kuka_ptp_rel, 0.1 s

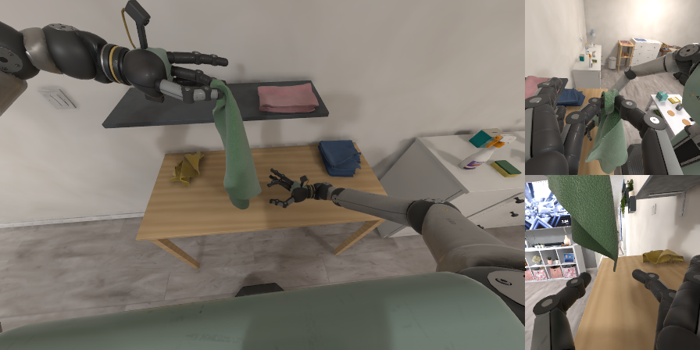R joints 43 42 -89 68 10 67 143, 512 -89 144, 2 100 8, 100 -2 -1, 59, tips 0 -41 145, 23 102 130, 0 37 146, -23 102 129. L joints 82 57 -57 111 -42 46 173, 478 51 597, -12 -96 -25, -99 13 1, 0, tips 0 10 146, 23 -78 145, 0 -7 148, -23 -78 145. Torso joints 825. Base. Head -6 52. Camera 130 -8 765, 61 -6 -79, -10 -99 0

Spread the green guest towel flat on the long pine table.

R: PTP_REL {A1 0.71, A2 -0.88, A3 -1.42, A4 0.35, A5 1.97, A6 -1.36, A7 1.43}
R: GRIP(55.4)
L: GRIP(0.4)
